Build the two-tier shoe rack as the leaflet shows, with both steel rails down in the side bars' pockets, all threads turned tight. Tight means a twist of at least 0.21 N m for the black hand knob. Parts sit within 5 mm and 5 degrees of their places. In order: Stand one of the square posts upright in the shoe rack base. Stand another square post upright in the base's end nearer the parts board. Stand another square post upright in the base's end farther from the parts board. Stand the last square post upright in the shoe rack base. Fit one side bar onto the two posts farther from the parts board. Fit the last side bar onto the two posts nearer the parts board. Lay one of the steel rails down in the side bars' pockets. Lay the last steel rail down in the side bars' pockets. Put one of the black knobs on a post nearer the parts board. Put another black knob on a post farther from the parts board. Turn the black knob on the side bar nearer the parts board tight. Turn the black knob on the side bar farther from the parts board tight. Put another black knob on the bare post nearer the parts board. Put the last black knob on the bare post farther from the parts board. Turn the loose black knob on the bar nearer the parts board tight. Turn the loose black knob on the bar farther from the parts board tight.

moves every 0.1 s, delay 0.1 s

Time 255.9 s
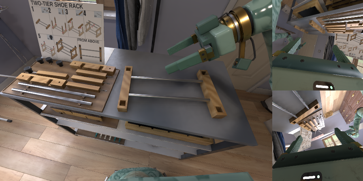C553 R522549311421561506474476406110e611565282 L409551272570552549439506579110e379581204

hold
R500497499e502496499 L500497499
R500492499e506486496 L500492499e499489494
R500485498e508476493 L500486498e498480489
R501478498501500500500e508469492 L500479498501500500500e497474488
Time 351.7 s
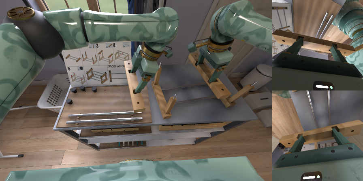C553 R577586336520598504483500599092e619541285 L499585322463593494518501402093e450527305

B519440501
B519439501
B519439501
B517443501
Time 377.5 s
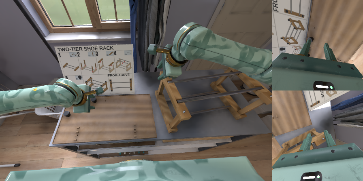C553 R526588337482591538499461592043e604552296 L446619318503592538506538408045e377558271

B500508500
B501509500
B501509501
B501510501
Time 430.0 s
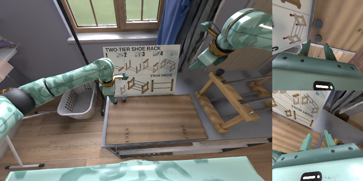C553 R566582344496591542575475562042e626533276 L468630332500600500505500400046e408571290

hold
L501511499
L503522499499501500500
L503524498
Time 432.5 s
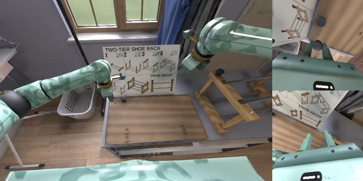C553 R549592342497594533575480564042e614535290 L461627331502600504531503405031e400569286

R438535493491499499500 L445455499506445493500
R440533493491500499500 L445457499505444491500
R440534493491500500503 L444457498505444489500
R440534493492500500500 L444457499504444487500
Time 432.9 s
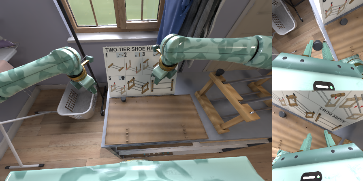C553 R523607340498598521574487566045e592541305 L439609331507598516590501456031e380557274

R439534493492499500500 L444457499504445485500
R439534493492499499500 L444457499503445484500
R441533493492500499500 L446458498503447483500
R443532494492500500500 L448458499502449482500
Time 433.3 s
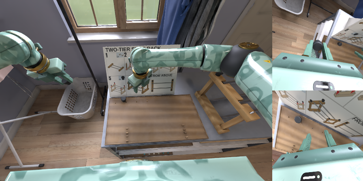C553 R498621337500600508574494568045e565550310 L415591331511595528592480533031e367545256

R448528495493500500500 L453463499502455482500
R463520496495500501500 L466473499501468487500
R480510498497499501500 L481485499500482493500
R494504500 L494494500500493497500
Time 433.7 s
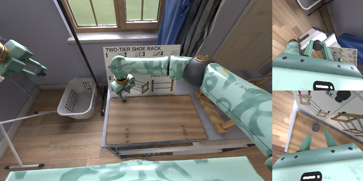C553 R482630335500600500573500568045e547557308 L401580331514593535561464571031e364540246

hold
hold
R500499500
hold
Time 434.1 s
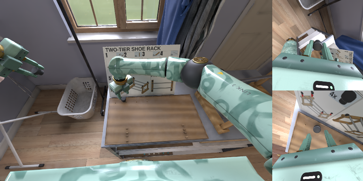C553 R482631335500600500573500568045e546558307 L400579331514592536559463572031e363540246

hold
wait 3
R501500501
hold
hold
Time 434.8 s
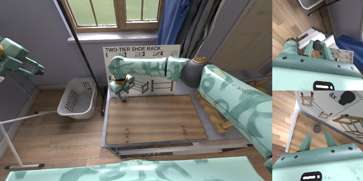C553 R482631336500600500573500568045e546558307 L400579331514592536560463572031e363540246

hold
R499511499501501499500
R498521500
R498523500
R499519500 L500499500
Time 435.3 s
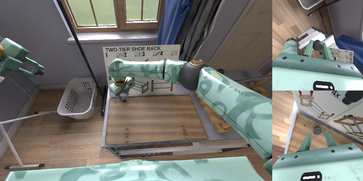C553 R481636336501600500574499568045e543561306 L400580331514592536560463572031e363540246

R500516500
R501514500500500500500
R500508500
hold
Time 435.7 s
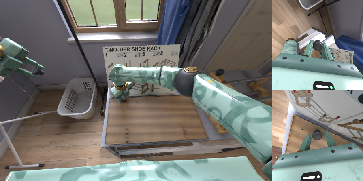C553 R481643336501600500574499568045e541565304 L400579331514592536560463572031e363540246

R500500500
R501500500500500500460
R501500500500500500460
R500499500500500500462
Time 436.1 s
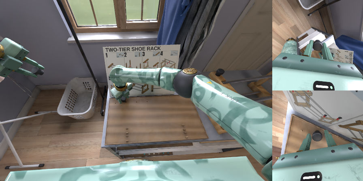C553 R481643336501600500573499568030e541565304 L400579331514592536560463572031e363540246

hold
hold
hold
R501481499500499500500 L506499500
R505464500501494500500 L513499500
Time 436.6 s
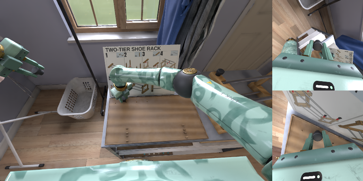C553 R481641336501600500573499568030e542564304 L401579331514592536559463572031e363540246

R518457501502477500500e531474515 L519499500
R531461503504459500500 L522500501500499500500
R540465504505447499500 L526500501
R542469504506443497500 L530500501
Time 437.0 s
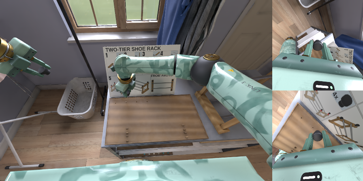C553 R492624337499600506531494595030e559555309 L410579332514592536559463572031e365541251

R543471504506443495500 L530499501
R543470505507443494500 L529499501
R542471505507444494500 L530500501
R541472504507445493500 L530500502
